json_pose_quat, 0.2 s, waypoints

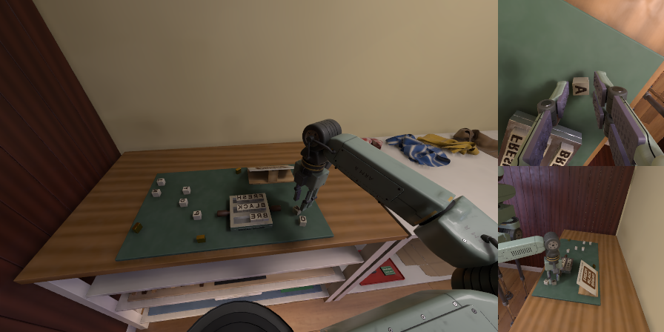R 590 -231 73, 0 0 -100, -90 -43 0, 31. Base. Camera 242 -10 513, 78 -9 -62, -11 -99 0
{"arm": {"position": [0.590, -0.231, 0.073], "rotation": [0.001, -0.845, 0.535, 0.003], "gripper": 0.031}, "base": [0.000, 0.000, 0.000]}

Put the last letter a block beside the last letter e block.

{"arm": {"position": [0.591, -0.232, 0.071], "rotation": [0.000, -0.846, 0.533, -0.003]}}
